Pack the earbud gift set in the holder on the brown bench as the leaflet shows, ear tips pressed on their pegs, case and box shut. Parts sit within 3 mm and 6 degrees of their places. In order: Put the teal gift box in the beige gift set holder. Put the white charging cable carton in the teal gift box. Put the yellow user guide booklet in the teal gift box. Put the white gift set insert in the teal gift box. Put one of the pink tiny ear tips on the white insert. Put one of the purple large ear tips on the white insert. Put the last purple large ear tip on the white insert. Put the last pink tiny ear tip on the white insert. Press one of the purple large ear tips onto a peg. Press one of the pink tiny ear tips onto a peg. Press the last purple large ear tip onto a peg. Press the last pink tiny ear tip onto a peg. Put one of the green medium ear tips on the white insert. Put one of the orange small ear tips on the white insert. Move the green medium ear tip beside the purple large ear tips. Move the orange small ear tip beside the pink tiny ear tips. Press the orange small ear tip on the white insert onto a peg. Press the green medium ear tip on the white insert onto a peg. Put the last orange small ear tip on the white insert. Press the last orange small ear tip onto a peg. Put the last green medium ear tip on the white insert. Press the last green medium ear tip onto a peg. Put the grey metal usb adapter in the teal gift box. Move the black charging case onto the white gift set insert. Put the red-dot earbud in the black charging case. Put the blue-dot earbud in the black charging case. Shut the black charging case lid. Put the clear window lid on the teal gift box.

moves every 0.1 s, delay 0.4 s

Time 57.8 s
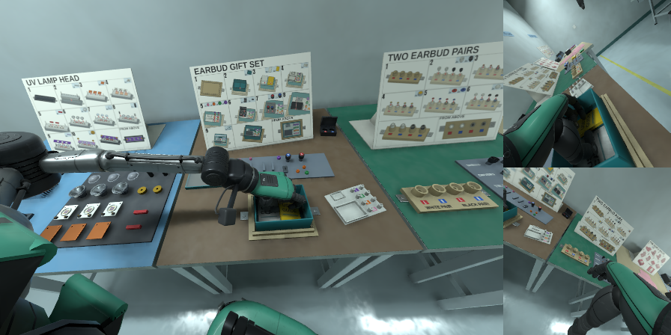C547 R618549235500600500517500599096t515488623i521606624m504606625r487607622l472604602e586523136 L514601303521598501402521495010t517471605i518435606m506456564r490459557l479459552e399543295

Lt500496499i500504500
Lt500496499i500504499
Lt500502502i499497503m500501511r500502510l501503510
Lt500503502l501503511
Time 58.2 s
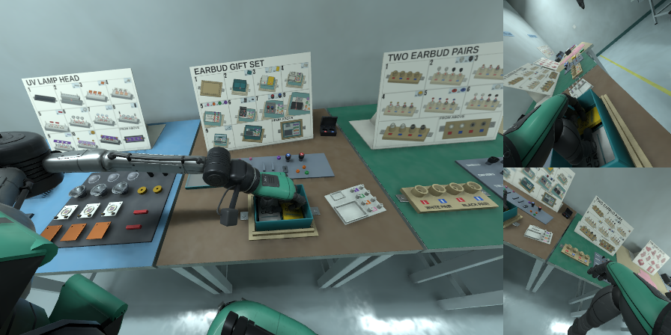C547 R618549235500600500517500599096t515488623i521606624m504606625r487607622l472604602e586523136 L515602303521598501402521495005t518467604i519439605m506455563r490458556l478458551e400543295

Lt500504502i499495503l500502510
Li500499501
Lt500502501i500500499
L500500500i500501499l500500502
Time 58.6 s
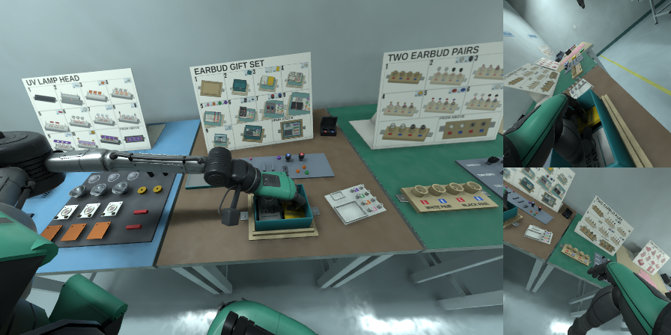C547 R618549235500600500517500599096t515488623i521606624m504606625r487607622l472604602e586523136 L516602303521598502402521495001t518465605i519442606m506456566r490459558l479459553e400543295

L500494500l500500501
L500486500l500499500
L500475500t500499500l500499498
L500467500l500499498
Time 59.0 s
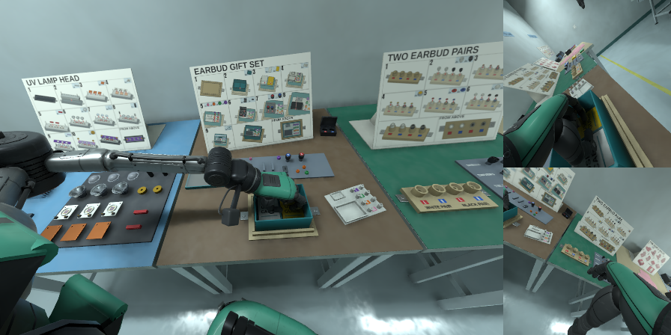C547 R618549235500600500517500599096t515488623i521606624m504606625r487607622l472604602e586523136 L516602303521598502402521495006t518468607i518438608m506456574r490459566l479462562e400543296

L500463500t500499499l500500498
L500465500e500486500
L500472500
L500481500l500500499
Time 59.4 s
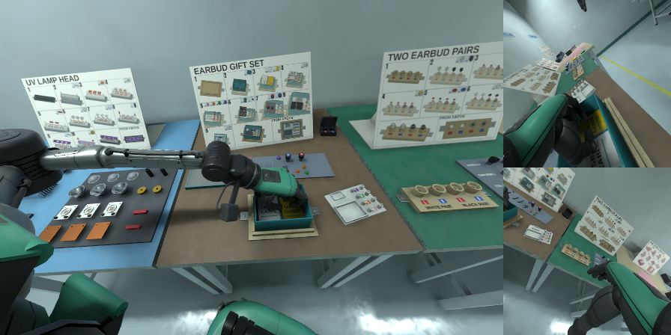C547 R618549235500600500517500599096t515488623i521606624m504606625r487607622l472604602e586523136 L516597303521598501402521495007t518469607i518438608m506456574r490459566l479461562e399541295

L500490500500501500500
hold
hold
hold
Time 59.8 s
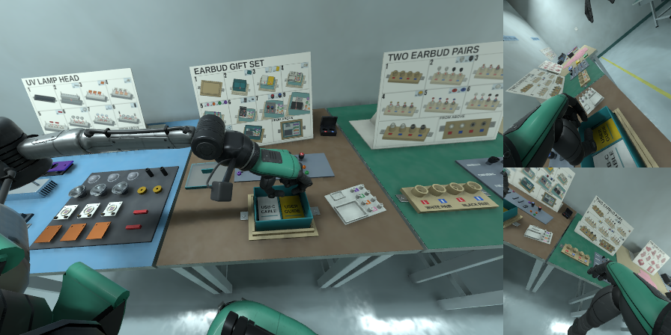C547 R618549235500600500517500599096t515488623i521606624m504606625r487607622l472604602e586523136 L516583303521598501402521495006t518468606i518438608m506456574r490460566l479461560e398536295

hold
hold
hold
Lt500501501i500499502
Lt500507509i498491511
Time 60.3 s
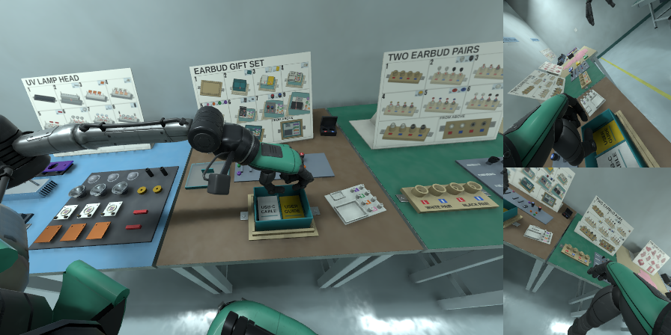C547 R618549235500600500517500599096t515488623i521606624m504606625r487607622l472604602e586523136 L516580303521598501402521496006t518468606i518438608m506456574r490460566l478461560e398536295

Lt501521517i497474517
Lt501534516i498465513
Lt499532508i500472504
Lt498520501
Lt497510498i500494498
Lt498505499
Li500497499
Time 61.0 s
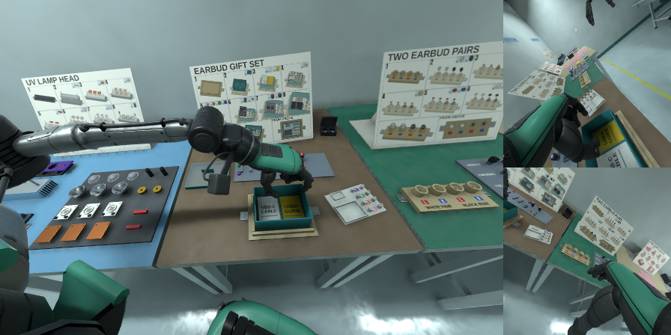C547 R618549235500600500517500599096t515488623i521606624m504606625r487607622l472604602e586523136 L516580303521598501402521496041t519489623i515410626m506456574r490460566l478461560e398536295

hold
hold
L505497501500499501500t500495502i500502501
L511494502t500489502i500508502
L522495504500499502500t500486501i500511501
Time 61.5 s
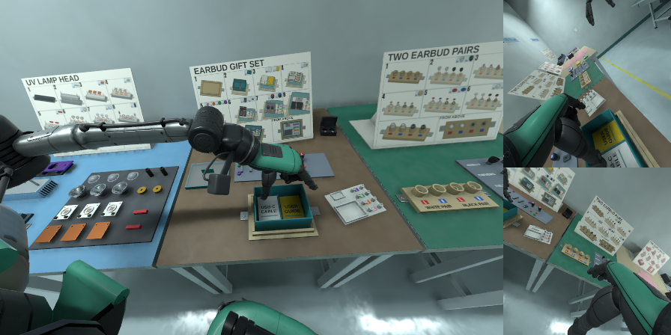C547 R618549235500600500517500599096t515488623i521606624m504606625r487607622l472604602e586523136 L516580303521598501402521496071t515512623i515396624m506456574r490460566l478461560e398536295

L532498506500498504500i500513500
L543500508499497505500i500511500
L550500509499496506500i500512500e556493529
L553500510500496506500t500498498i500513500e561491525
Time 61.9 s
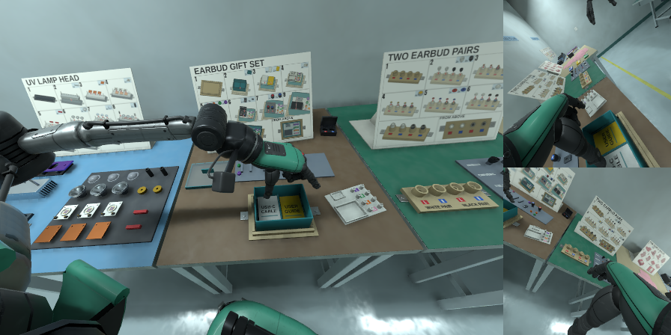C547 R618549235500600500517500599096t515488623i521606624m504606625r487607622l472604602e586523136 L518579304520598501402520495065t515507624i515398625m506456574r490460566l478461560e401535297

L554499510500496506500t500492500i500512500e563491519
L554500510500496506500t500488500i500512500
L554500510500496506500t500489500i500512500
L548508509500496505500t500490500i500507500
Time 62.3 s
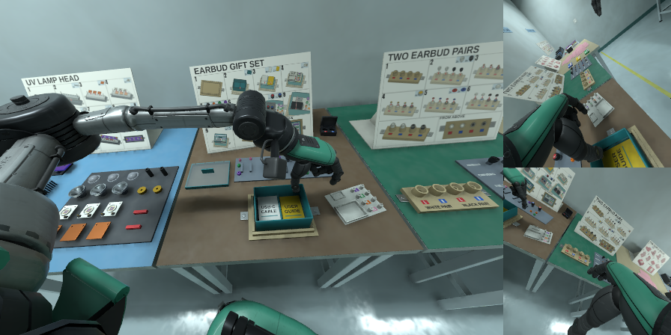C547 R618549235500600500517500599096t515488623i521606624m504606625r487607622l472604602e586523136 L536579307512599500401512491045t515496625i515417626m506456574r490460566l478461560e425533310

L540516507500497504500t500490500i500506500
L525525505500498502500t500490500
L512529503t500496500i500502500e514510498
L503526501t500496499i501506499r500500499l501500499
